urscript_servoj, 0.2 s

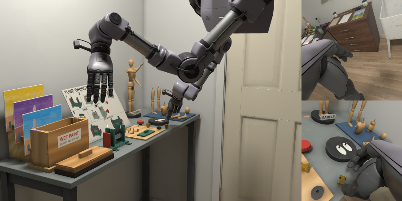R joints -49 34 78 -19 -44 155, 53 -628 72, 25 -9 -97, -35 -94 0, 38, tips 15 20 124, 23 73 125, 5 74 125, -11 40 66, -27 38 59. L joints 34 -12 91 131 108 -113, 597 197 373, 12 -2 -99, -13 -99 0, 96, tips 15 12 123, 26 -105 124, 5 -106 125, -16 -106 122, -40 -102 103. Torso joints 687. Base. Camera 767 1425 601, -28 -94 -20, -96 28 0
servoj([-0.8471, 0.6021, 1.3672, -0.3367, -0.7695, 2.7094]) # right
rq_move(154) # right
set_thumb([0.015, 0.020, 0.124]) # right
set_index([0.023, 0.073, 0.125]) # right
set_middle([0.005, 0.074, 0.125]) # right
set_ring([-0.011, 0.040, 0.066]) # right
set_little([-0.027, 0.038, 0.059]) # right
servoj([0.5917, -0.2017, 1.5817, 2.2796, 1.8831, -1.9674]) # left
rq_move(0) # left
set_thumb([0.015, 0.012, 0.123]) # left
set_index([0.026, -0.105, 0.124]) # left
set_middle([0.005, -0.106, 0.125]) # left
set_ring([-0.016, -0.106, 0.122]) # left
set_little([-0.040, -0.102, 0.103]) # left
set_torso([0.687])
set_base([0.000, 0.000, 0.0000])

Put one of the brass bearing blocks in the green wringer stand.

servoj([-0.8207, 0.5879, 1.3186, -0.3628, -0.7319, 2.7016]) # right
rq_move(167) # right
set_thumb([0.015, 0.023, 0.124]) # right
set_index([0.023, 0.069, 0.125]) # right
set_middle([0.005, 0.070, 0.125]) # right
set_ring([-0.012, 0.040, 0.065]) # right
set_base([0.000, 0.000, -0.0002])
